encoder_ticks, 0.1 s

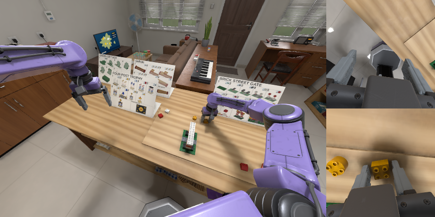R joints 101 55 47 69 -49 -73 45, 555 -465 27, 0 0 -100, -31 -95 0, 45. L joints 149 8 21 77 9 -90 45, 560 177 334, 0 0 -100, 0 -100 0, 94. Torso joints 712. Base. Camera 129 -21 671, 69 -18 -70, -25 -97 0
3202,2671,2581,2830,1488,1217,2556,45,3740,2136,2282,2929,2151,1025,2563,94,712,0,0,2048

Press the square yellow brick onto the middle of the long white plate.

3201,2670,2582,2828,1489,1217,2555,5,3740,2136,2282,2929,2151,1024,2563,94,712,0,0,2048
